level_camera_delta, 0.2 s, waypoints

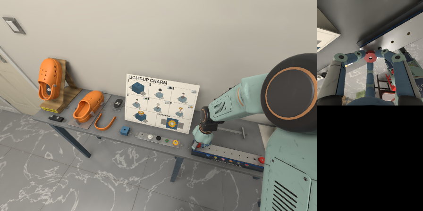R 209 669 307, 0 100 -2, 24 -2 -97, 26, tips 0 -20 146, 18 11 146, -18 11 146. Base. Camera 730, 0 76 65, 100 0 0

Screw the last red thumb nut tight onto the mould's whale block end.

R501500500501470500504t500497500i503501500m498502500 B500500500
